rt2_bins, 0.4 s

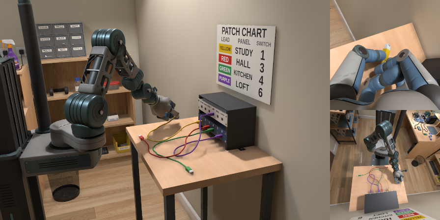R 534 223 896, 63 44 -64, 57 -82 -1, 7, tips 0 -10 155, -15 0 129, 0 16 160, 23 0 97. Base. Camera 233 -1149 1372, 18 94 -30, 98 -20 -4

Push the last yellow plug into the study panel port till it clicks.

0 132 108 142 127 111 112 255 128 128 128 128 128 128 128 128 128 128 128 128 128 128 128
